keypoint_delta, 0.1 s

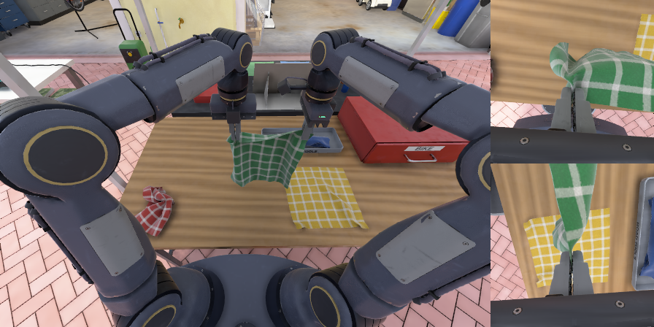R 175 366 398, 0 100 0, 0 0 100, 2. L -30 366 395, 0 100 -1, 100 0 1, 2. Base. Head 0 52. Camera 693, 0 78 62, 100 0 0

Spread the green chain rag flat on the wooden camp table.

R497500500501499505501499496 L497500500496500500505500500 B500501500
